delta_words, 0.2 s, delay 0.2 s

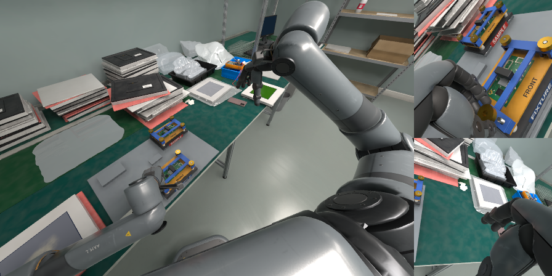R 147 262 441, 0 100 0, -29 0 96, 96, tips 17 -13 122, 29 106 123, 6 107 125, -18 107 121. L -185 547 228, -1 100 0, 37 1 -93, 19, tips 16 -29 124, 25 -66 125, 6 -63 124, -14 -42 57. Base. Camera 675, 0 75 66, 100 0 0

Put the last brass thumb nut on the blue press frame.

R right 0 L down 3 tipaway 0 close 15t502491498i500505499m500503499r500501500
